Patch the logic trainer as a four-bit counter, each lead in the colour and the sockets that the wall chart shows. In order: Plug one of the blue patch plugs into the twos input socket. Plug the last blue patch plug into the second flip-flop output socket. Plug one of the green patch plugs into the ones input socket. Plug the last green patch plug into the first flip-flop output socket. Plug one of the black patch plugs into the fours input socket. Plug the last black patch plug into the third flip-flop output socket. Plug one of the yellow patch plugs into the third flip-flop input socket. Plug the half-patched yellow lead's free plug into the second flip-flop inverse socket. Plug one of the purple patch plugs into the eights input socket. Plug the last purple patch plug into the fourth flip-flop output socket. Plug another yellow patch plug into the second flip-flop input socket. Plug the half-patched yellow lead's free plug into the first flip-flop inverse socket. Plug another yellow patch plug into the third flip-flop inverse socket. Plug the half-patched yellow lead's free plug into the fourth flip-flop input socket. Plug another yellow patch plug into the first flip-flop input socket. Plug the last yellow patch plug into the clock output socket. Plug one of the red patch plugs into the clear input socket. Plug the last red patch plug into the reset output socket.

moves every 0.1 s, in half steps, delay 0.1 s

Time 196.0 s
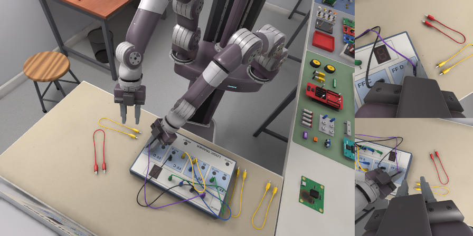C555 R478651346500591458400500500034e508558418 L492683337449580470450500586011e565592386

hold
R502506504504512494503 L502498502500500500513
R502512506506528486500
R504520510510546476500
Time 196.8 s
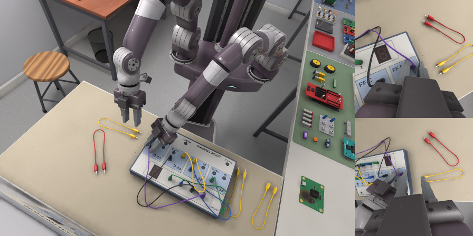C555 R478657349504595468413520546037e505560414 L493682337449580470450500586024e565591386

R504538520528592470500 L530456518
R504536520528592472500 L530450518
R506536518528590476500 L530446516
R504540518530588480500 L532432518
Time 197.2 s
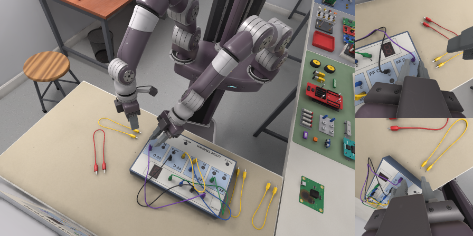C555 R479666353511598483469520593037e501565408 L498673340448580470450500586024e571582390

R504546516530582484500 L534420518
R504554512520554492500 L532422518
R504562508508526498500 L528430516
R504556504502510500500 L522444512
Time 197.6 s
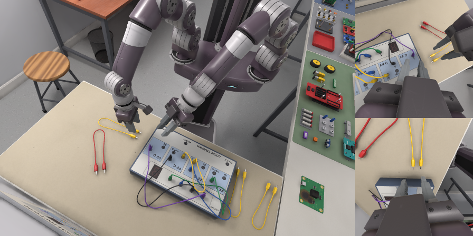C555 R479675356517598494521502598037e496572401 L504660344448580470450500586024e579570396

R502538502 L514462508
R502518502500500500500 L508480504
hold
hold
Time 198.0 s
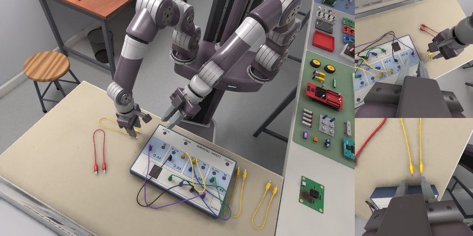C555 R479686356517598495529499596037e494577397 L507649346449580470450500586024e583565399

hold
hold
R508512496500504500477
R514526492500508502500
R518534492498510502500
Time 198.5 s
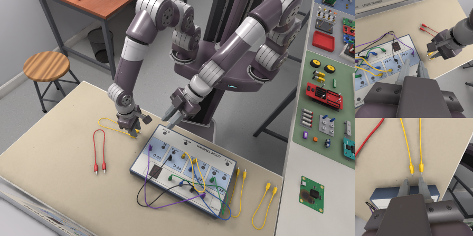C555 R480688356517598495531499595015e494578397 L508649346449580470450500586024e583565399

R516534492498510500500
R512532496
R508526498500502502500
R508524500
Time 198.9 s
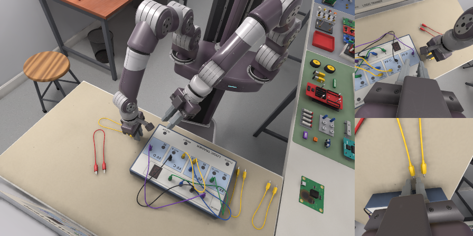C555 R482695354516598494536500593014e494582393 L508649346449580470450500586024e583565399

R508522500
hold
R502502502
hold
hold
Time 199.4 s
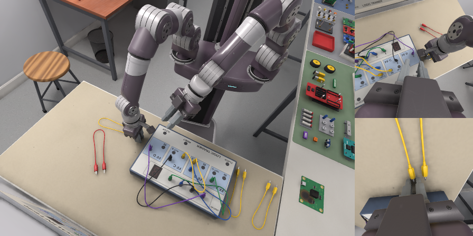C555 R483699353515599494536500593014e494585391 L508649346449580470450500586024e583565399

R502500502500500500486 L518500496500498500540
L538504490500496500540
L560508484500492500540
R502498502 L580510478500486500528
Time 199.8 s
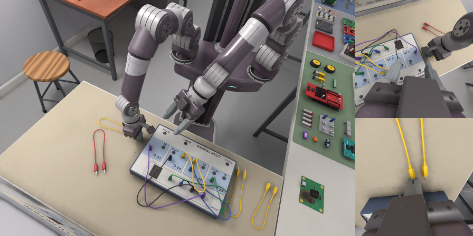C555 R483699353515599494536500593003e494585391 L513650344449580469448500585064e585564399

R502482502 L596514474500484500500
R502462502 L608516470500484498500
R502440502498496500500 L612518470500482498500
R502428500494490502500 L612518470500482500500
